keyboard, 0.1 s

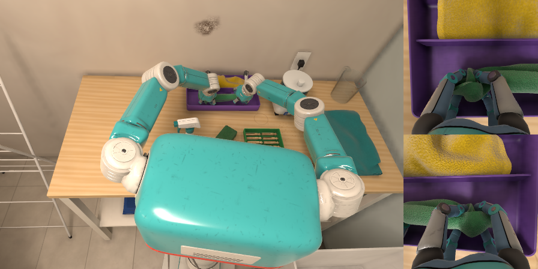R 252 956 872, -12 90 43, 71 38 -59, 16, tips 0 -15 121, 16 0 123, 0 14 121, -15 0 121. L 88 960 862, -2 90 43, 68 -30 67, 15, tips 0 13 123, 11 0 125, 0 -15 123, -23 0 120. Base. Camera 992, 6 83 56, 100 -7 0

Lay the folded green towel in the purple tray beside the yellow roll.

R> z12 thumb 0 -21 6 index 28 0 11 middle 0 27 10 ring -26 0 9 L> z8 thumb 0 25 7 index 31 0 13 middle 0 -29 11 ring -19 0 5
